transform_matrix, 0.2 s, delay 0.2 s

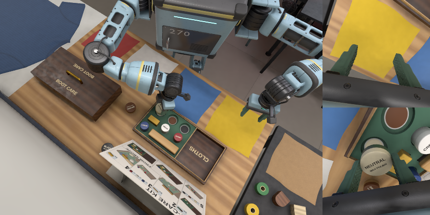R 400 -73 80, 6 -16 -98, 94 33 1, 54. L 413 319 182, 9 -1 -100, -16 -99 -1, 67. Base. Camera 813 -58 969, -42 -2 -91, -17 98 6
right matrix: -0.321 0.945 0.062 0.400 0.931 0.327 -0.161 -0.073 -0.173 0.006 -0.985 0.080; gripper: 0.054
left matrix: 0.983 -0.162 0.087 0.413 -0.162 -0.987 -0.005 0.319 0.087 -0.009 -0.996 0.182; gripper: 0.067
base: 0.000 0.000 0.000

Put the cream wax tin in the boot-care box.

right matrix: -0.322 0.945 0.063 0.400 0.931 0.328 -0.158 -0.073 -0.170 0.008 -0.985 0.066; gripper: 0.051
left matrix: 0.983 -0.162 0.088 0.413 -0.162 -0.987 -0.006 0.319 0.087 -0.009 -0.996 0.182
